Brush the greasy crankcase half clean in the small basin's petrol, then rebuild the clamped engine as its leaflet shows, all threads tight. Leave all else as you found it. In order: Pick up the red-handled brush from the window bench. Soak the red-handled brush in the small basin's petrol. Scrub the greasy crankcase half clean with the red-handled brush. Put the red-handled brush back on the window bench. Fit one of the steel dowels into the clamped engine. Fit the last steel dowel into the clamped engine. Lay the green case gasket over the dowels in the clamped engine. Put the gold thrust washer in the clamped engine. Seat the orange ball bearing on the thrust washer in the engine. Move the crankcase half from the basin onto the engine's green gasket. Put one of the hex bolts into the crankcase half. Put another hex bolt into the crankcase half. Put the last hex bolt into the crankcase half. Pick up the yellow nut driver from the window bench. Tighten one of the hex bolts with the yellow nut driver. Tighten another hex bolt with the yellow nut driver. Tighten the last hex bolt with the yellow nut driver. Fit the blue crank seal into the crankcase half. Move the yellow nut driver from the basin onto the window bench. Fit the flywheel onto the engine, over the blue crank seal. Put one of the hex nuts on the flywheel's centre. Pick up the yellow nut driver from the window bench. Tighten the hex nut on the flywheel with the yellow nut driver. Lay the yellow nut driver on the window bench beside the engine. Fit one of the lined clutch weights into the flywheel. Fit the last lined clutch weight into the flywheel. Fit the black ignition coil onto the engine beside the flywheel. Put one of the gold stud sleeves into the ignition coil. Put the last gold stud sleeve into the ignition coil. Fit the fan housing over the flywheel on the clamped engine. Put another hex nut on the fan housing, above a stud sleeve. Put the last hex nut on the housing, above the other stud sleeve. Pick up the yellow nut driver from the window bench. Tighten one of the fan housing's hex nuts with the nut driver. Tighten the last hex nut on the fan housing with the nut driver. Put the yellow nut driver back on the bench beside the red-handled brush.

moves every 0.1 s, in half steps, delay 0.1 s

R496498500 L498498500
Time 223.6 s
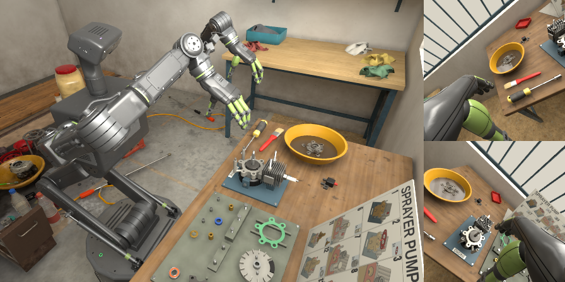C537 R509604421499600500592501461096t515488623i521606624m504606625r487607622l472604602e439583376 L531609500500600499408501539096t515512623i521394624m504394625r487393622l472396602e483605567

R496494500 L496494498
R498488500e500490502 L496486498e500490500
R498478498e502480500 L498476500e500480502
R498468498e502470500 L498468500e500470502
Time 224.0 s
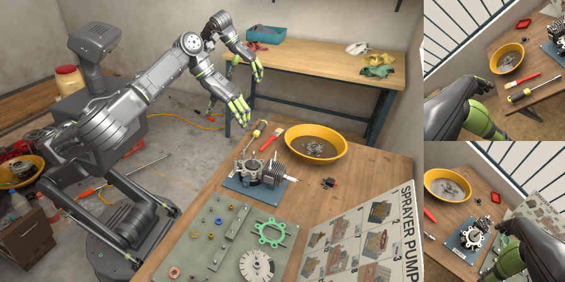C537 R509603421499600500592501461096t515488623i521606624m504606625r487607622l472604602e439582376 L531608500500600499408500539096t515512623i521394624m504394625r487393622l472396602e483604567

R496460498e500462500 L496462500e500464502
R496452500e500456502 L496452498e500458500
R496444500e499452506 L498444498e500452496
R498450500e500456504 L498450500e500456498
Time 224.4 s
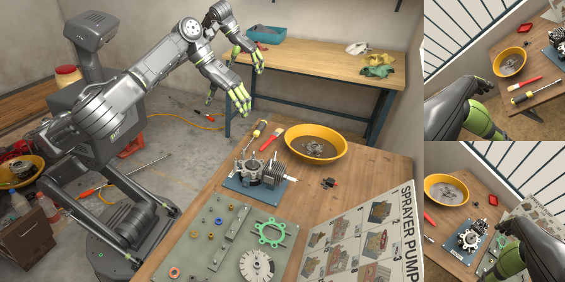C537 R509593421499600500592501461096t515488623i521606624m504606625r487607622l472604602e439574376 L531598500500600499408501539096t515512623i521394624m504394625r487393622l472396602e483596567

R498456500e502460502 L496454500e500460500
R498458500e502460500 L496456500e500460500
R496456498e500458500 L498456498e500458500
R496456498e500458500 L498456498e500458500
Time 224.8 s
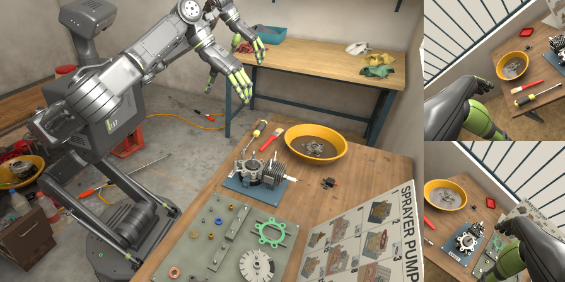C537 R509583421499600500592501461096t515488623i521606624m504606625r487607622l472604602e439564376 L531588500500600499408500539096t515512623i521394624m504394625r487393622l472396602e483587566

R496458498e500460500 L496458500e500460502
R496458500e500460502 L496458500e500460502
R498460500e500460502 L496458500e500462500
R498458500e502460502 L496456498e500462500
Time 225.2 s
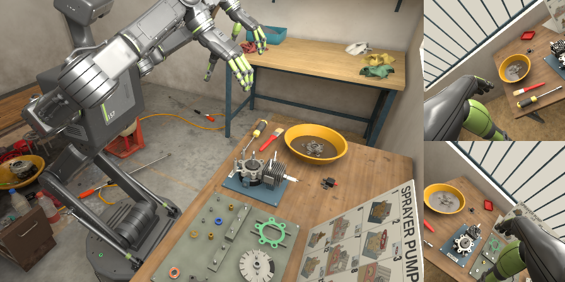C537 R509574421499600500592501461096t515488623i521606624m504606625r487607622l472604602e439555376 L531579500500600499408500539096t515512623i521394624m504394625r487393622l472396602e483577566

R496460500e502462500 L498460498e500460500
R496460498e502462500 L498458498e500460502
R496458498e500460500 L496456500e500460502
R496454500e500458502 L496454500e500460500
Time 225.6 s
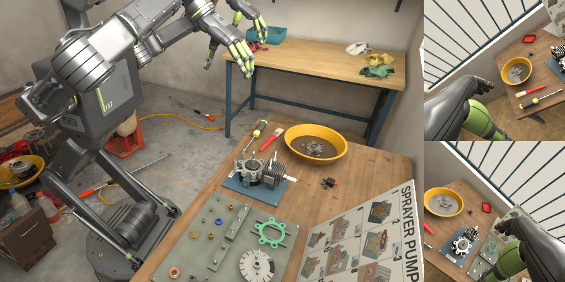C537 R509565421499600500592501461096t515488623i521606624m504606625r487607622l472604602e439546376 L531570500500600499408500539096t515512623i521394624m504394625r487393622l472396602e483568566

R496456500e502460502 L496458500e500462500
R496458500e502460502 L496458500e500462500
R498460498e502462500 L496460498e500462500
R498460498e502460500 L496458498e500460500
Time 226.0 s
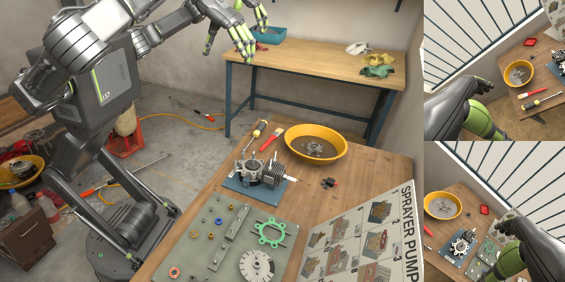C537 R509556421499600500592501461096t515488623i521606624m504606625r487607622l472604602e439537376 L531561500500600499408500539096t515512623i521394624m504394625r487393622l472396602e483559566

R496460498e502460500 L496458500e500460502
R496464500e502462498 L496464500e498462504
R496472500e502468498 L496472500e498468504
R496482498e502482500 L498482500e500482502
